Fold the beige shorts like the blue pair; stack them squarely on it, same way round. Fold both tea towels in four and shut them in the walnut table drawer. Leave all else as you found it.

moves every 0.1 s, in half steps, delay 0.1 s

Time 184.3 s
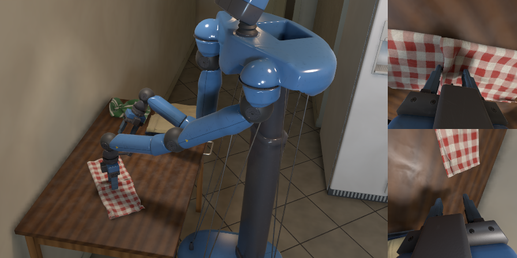C532 R422785685453586483419450471050e518761664 L417806617500600500461500592051e488724589

L502506499500500500490
L502506499500500500490
L502506499500500500490
hold
L503506500500500500497
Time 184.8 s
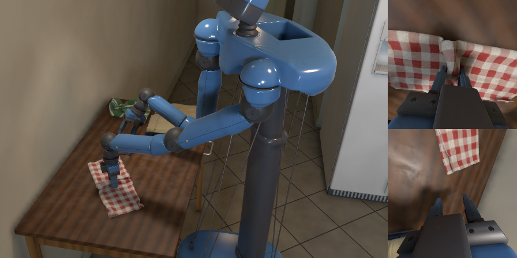C532 R422785685453586483419450471050e518761664 L417806617499600500461500592032e489724589

hold
hold
L502508499
hold
hold
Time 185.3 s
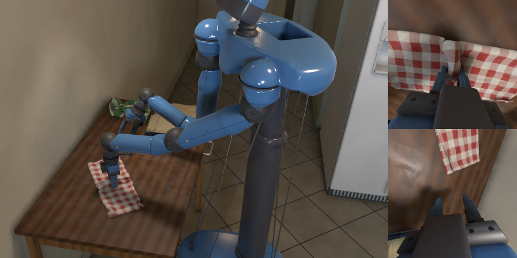C532 R422785685453586483419450471050e518761664 L417806617499600500461500592029e489724589

hold
L503508500502500499490
L503506500502500499490
L502506499500500500490
hold
L501508502500500500490
